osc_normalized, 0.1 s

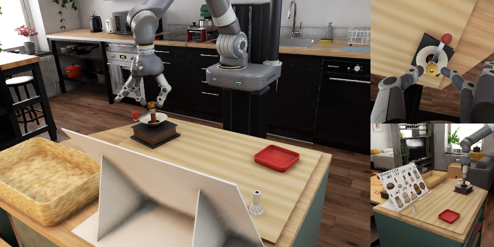R 600 -40 159, 1 0 -100, 28 -96 0, 41, tips 0 -33 175, 30 122 160, 0 31 178, -30 124 157. Base. Camera 1361 702 534, -72 -56 -41, -59 80 -6

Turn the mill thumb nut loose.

[0.000, 0.000, 0.000, 0.001, 0.000, -0.316, 0.45, 0.000, 0.000, 0.000, 0.000, 0.000, 0.000, 0.000, 0.000, 0.000, 0.000, 0.000, 0.000, 0.000, 0.000, 0.000]
